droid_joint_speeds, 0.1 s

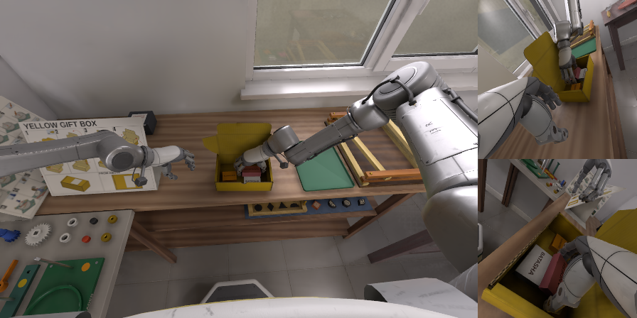R joints 81 41 -128 91 28 8 41, 600 -94 23, 8 0 -100, 7 100 0, 86, tips 10 0 134, 25 102 135, 7 102 135, -11 103 131. L joints 55 68 -78 106 -98 23 172, 542 167 133, 8 -11 -99, -57 81 -14, 49, tips 13 -18 134, 25 -83 135, 7 -83 135, -11 -84 131. Torso joints 809. Base. Camera 132 -5 702, 62 -5 -78, -8 -100 0

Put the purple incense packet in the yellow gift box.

[0.09, 0.10, 0.00, 0.20, -0.02, -0.08, 0.03, 0.17, 0.000, 0.000, 0.000, 0.000, 0.000, 0.000, 0.000, 0.000, 0.000, 0.000, 0.000, 0.000, 0.00, 0.00, 0.00, 0.00, -0.01, 0.00, 0.01, 0.53, 0.000, 0.000, 0.000, 0.000, 0.000, 0.000, 0.000, 0.000, 0.000, 0.000, 0.000, 0.000, 0.002, 0.000, 0.000, 0.00]
